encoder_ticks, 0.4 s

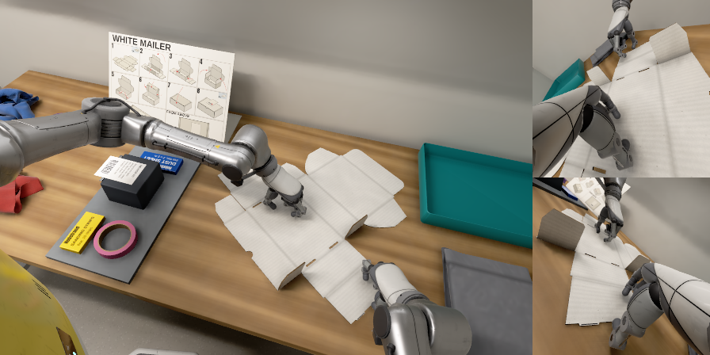R joints 30 50 -44 103 69 -44 -17, 628 -203 9, 9 15 -99, 54 83 17, 30, tips 14 18 122, 17 81 123, 6 47 81, -11 44 71. L joints 45 42 -61 100 61 -49 -3, 629 93 7, 1 0 -100, -45 89 -1, 27, tips 15 -20 122, 17 -80 123, 7 -47 80, -11 -44 72. Torso joints 762. Base. Camera 233 -254 754, 45 48 -76, 75 -66 3
2394,2621,1552,3220,2836,1547,1860,30,14,18,122,17,81,123,6,47,81,-11,44,71,2565,2531,1359,3190,2747,1488,2017,27,15,-20,122,17,-80,123,7,-47,80,-11,-44,72,762,0,0,2048

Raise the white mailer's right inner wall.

2405,2630,1561,3249,2831,1529,1892,16,15,23,123,16,80,123,6,46,80,-11,44,71,2559,2526,1355,3180,2743,1493,2013,27,15,-23,123,16,-85,125,7,-47,80,-11,-44,72,761,0,0,2048
